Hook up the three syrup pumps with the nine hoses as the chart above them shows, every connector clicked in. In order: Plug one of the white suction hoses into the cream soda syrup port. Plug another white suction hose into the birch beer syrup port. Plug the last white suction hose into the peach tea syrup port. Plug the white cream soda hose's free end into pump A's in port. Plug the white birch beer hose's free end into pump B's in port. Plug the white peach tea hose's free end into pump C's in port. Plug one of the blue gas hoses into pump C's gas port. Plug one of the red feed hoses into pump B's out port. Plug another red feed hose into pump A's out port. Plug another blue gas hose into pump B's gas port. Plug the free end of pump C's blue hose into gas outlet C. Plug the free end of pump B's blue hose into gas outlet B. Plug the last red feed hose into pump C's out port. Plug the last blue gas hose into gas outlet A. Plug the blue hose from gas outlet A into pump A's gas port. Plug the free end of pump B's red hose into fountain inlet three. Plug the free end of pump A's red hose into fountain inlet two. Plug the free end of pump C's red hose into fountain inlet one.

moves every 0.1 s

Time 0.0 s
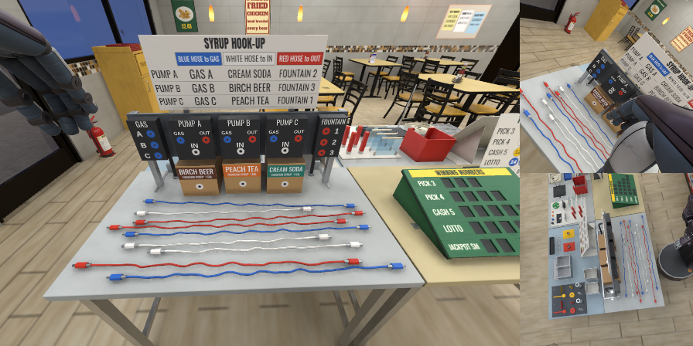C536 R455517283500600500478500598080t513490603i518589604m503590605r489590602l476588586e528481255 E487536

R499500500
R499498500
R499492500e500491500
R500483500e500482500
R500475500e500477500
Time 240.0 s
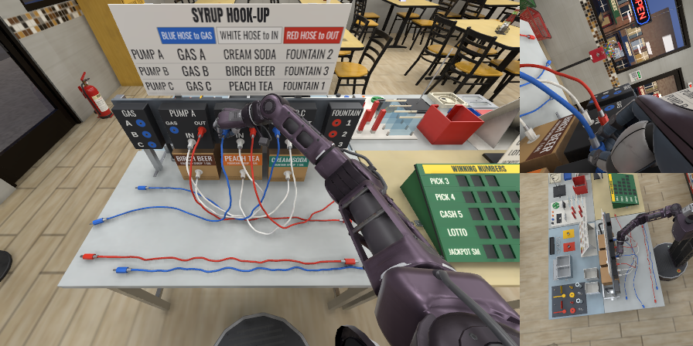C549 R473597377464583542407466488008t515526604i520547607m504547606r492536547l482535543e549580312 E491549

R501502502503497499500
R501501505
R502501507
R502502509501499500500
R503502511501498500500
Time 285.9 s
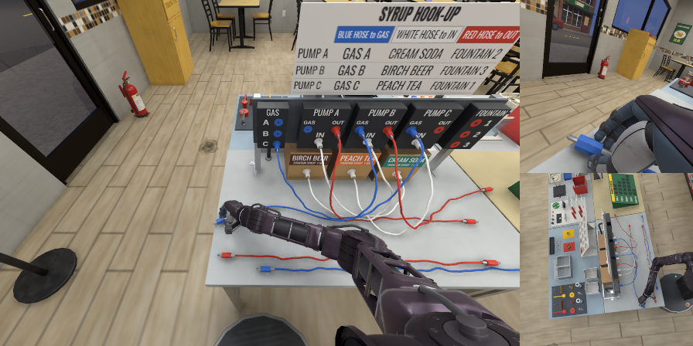C549 R469661338454589498463482591013t513522604i520549605m505546606r492534555l482533550e557610288 E491549

R499493499499501500500t500515496i499491498m499496497r500500498l500500498
R499478499497501502500t501517495i499490497m499495496l501500498
R503464502492504505500t501513497i498492498m500496498r500500497
R509457505484508510500m500495498l501500498e520479515
R517459509478512512500t502514496i498492497r500500498
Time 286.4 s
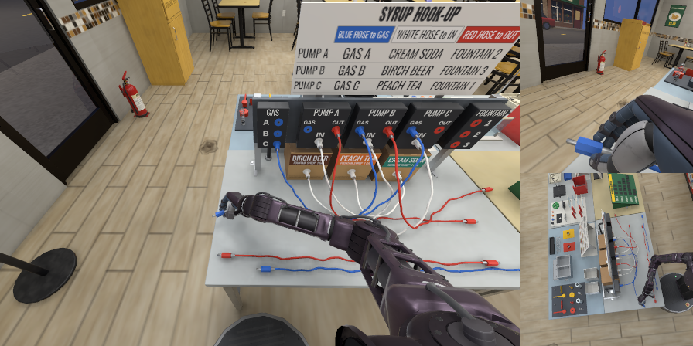C549 R470649338447584492470491595010t512524604i520548606m505547605r492534552l483533548e562606291 E491549

R525462512475514513500t502516495i498491496m499494497r500500498l500500498
R529467513475516511500t502517495i498490496m499493496r500500498l500500498
R531468514475517510500m500492496r500500498
R531470513476518510500t503517494r500500498l500501498
R531472513477519509500r500501498
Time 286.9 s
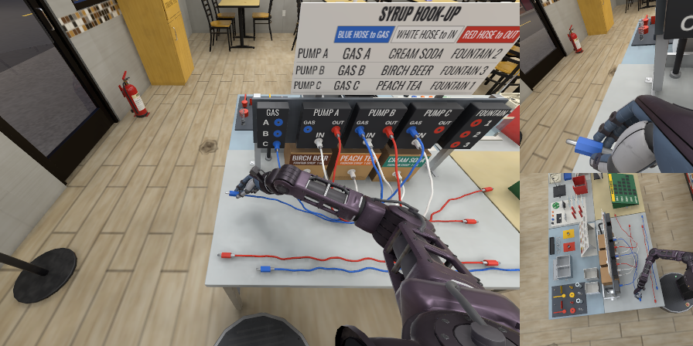C549 R484631344427564477496529596010t512525604i520548606m506547605r492533549l482533545e574595294 E491549

R530474513477520508500
R530474513477521508500
R529475511478521508500e517485499
R528475510479522508500e517485498
R526476510480523507500t503517495r500501499l500501499
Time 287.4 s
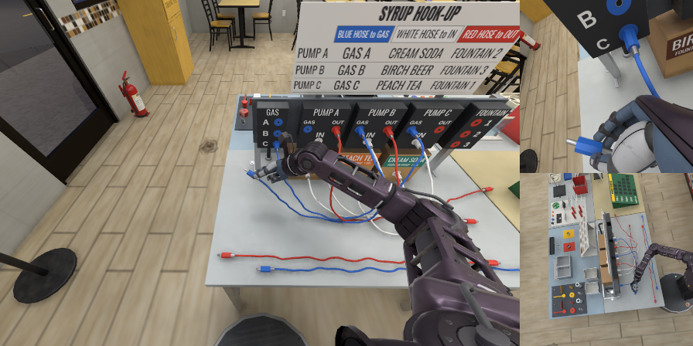C549 R501616352410543488523568570010t512525604i520548606m506547605r492534548l482534544e583588293 E491549

R525477510480523507500
R524479510481523507500
R524479510482524508500
R522480510482525508500
R520481510483525508500
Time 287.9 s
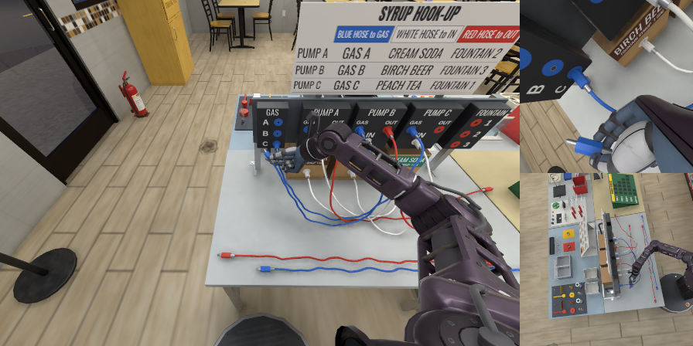C549 R513605358406530516534589531010t512525604i520548606m506547605r492535547l482535543e588583292 E491549

R516486513484525508500
R511492517484525509500
R505496522486522508500
R501499526490518506500
R499501522494511504500
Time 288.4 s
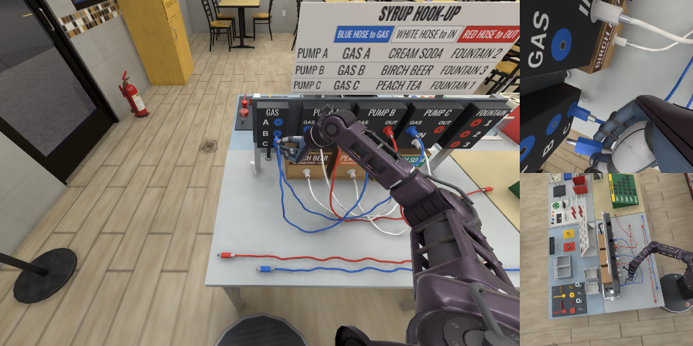C549 R518602370414525544527596497010t512525604i520548606m506547605r492535547l482535543e585582295 E491549

R499500511497505502500
hold
R499499498
hold
hold
hold
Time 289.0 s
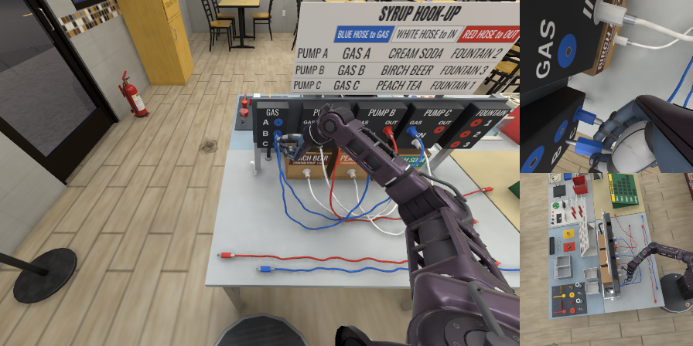C549 R518602371415525546525597495010t512525604i520548606m506547605r492535547l482535543e583582297 E491549

hold
R499499499
hold
R500500501496503499500
R500501503492507500500
R500500504492507500500t504517494m499491495r499501500
R499500504
R499500504
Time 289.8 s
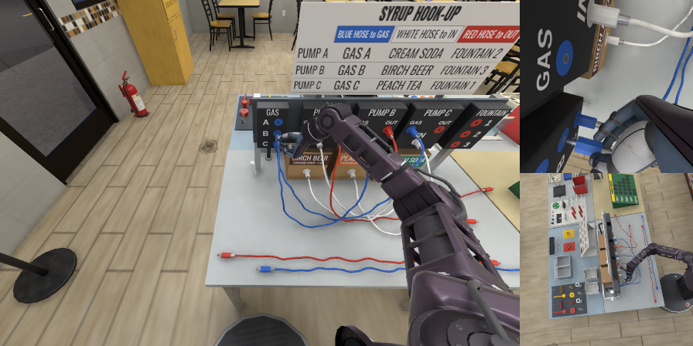C549 R518603373418529549525596484010t513525604i520548606m506547605r491536547l482535543e581582299 E491549

R499499505
R500499506e498494504
R500499507e499492505
R500499506e499494504
hold
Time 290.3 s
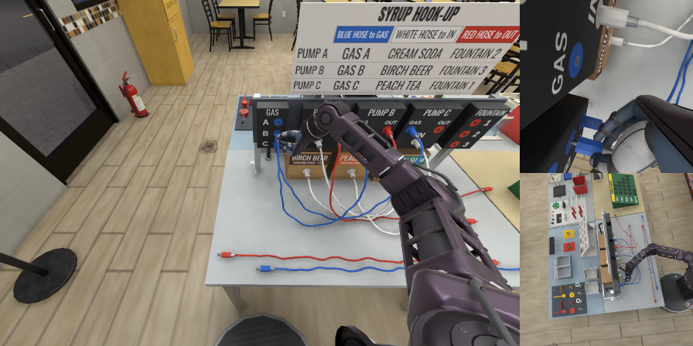C549 R518603376418529549525596484010t512525604i520548606m506547605r491536547l482535543e580579301 E491549

hold
hold
hold
R499500503
R499500504t505525490i497486494m498487492
R499499506500501500500t506529487i497484493m498485491
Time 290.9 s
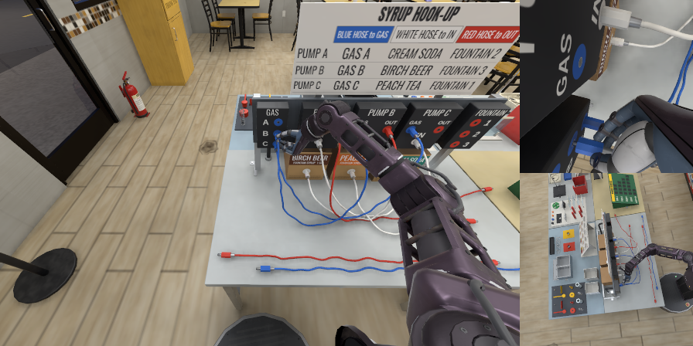C549 R518603377418530549525596484010t512525604i520548606m506547605r491536547l482535543e579579301 E491549

R500499508499501500500t507531486i496482492m499484490
R500499509498501500500i496483493m500484491
R499498511498501500500i494486494m499483490e495492506
R498499511t510530486i496485493e497490506
R498499512499501500500t507530486i498481491m500484491e496491506
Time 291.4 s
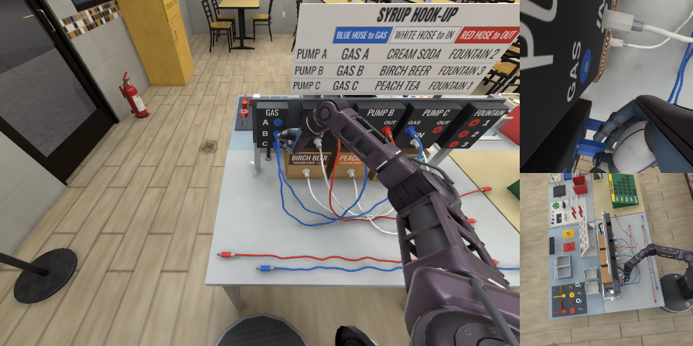C548 R518603379419531549525595481008t511527604i522546606m505548605r491536547l482535543e578577304 E491549

R498499511499501500500i494483492
R498498511499501500500
R498498511499501500500
Re498493504
R497499506502501501500
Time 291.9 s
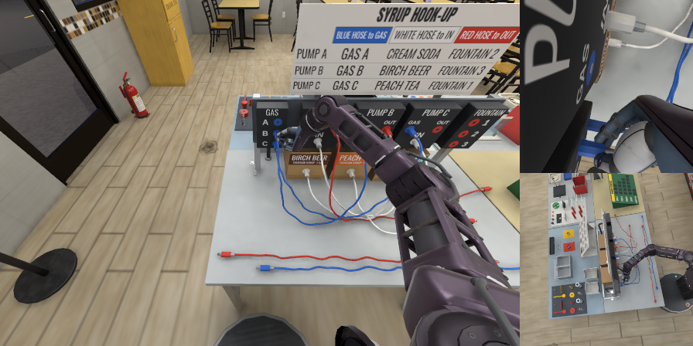C548 R518603380419534548526594477008t508527603i518547606m506549605r491536547l482535543e577575306 E491549

R497500501504501501500e509498495
R497500499504500500500
R497500497504500500500
hold
hold
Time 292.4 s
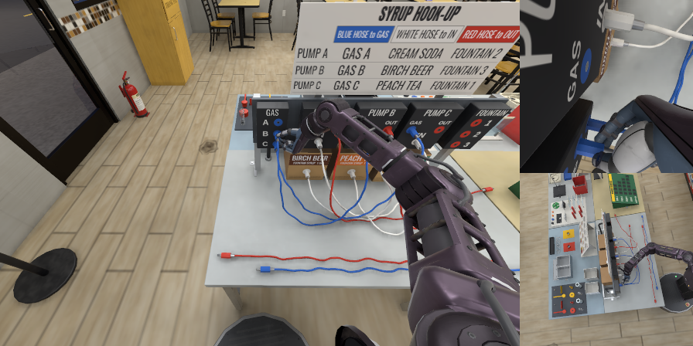C549 R518603378419531550525595482009t510526604i518547606m507548605r491536547l482535543e580575302 E491549

R497499499500499500500
hold
hold
Rt502516495i499491497m498492497
Rt500501500i500499500m500499500
Rt500498500i500502500m501502500
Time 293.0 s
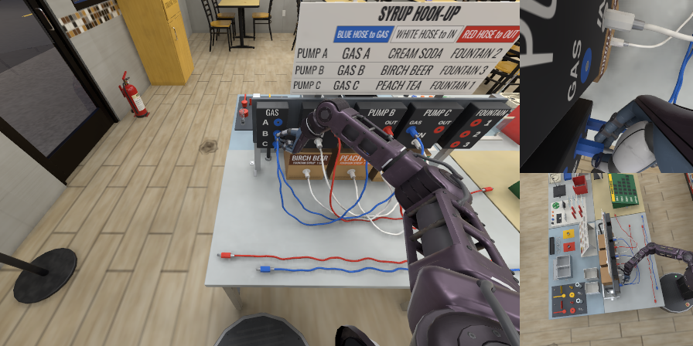C549 R518603378419531550525595482010t510525604i518548606m506549606r491536547l482535543e580575302 E491549

Rt500496500i499504500m501504500
Rt501491499i500513499m500512499r500500501l500500501
Rt502483500i500519498m500521499r500499504l501498503
Rt502489500m499516499r500499503l500499503
Rt501495501i501508500m499507500r500499505l501498503
